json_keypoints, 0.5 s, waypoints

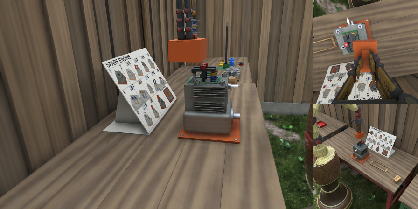R 532 -131 344, 1 1 -100, 18 98 1, 21. Base. Camera 390 629 381, 31 -89 -33, -95 -30 -7
{"arm": {"points": [531.2, -131.4, 464.4, 528.4, -151.1, 344.3, 535.8, -110.4, 344.5]}, "base": [0.0, 0.0, 0.000]}

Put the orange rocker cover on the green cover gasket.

{"arm": {"points": [487.5, -191.6, 456.7, 486.3, -208.0, 336.7, 486.8, -175.7, 336.7]}, "base": [0.0, 0.1, 0.000]}
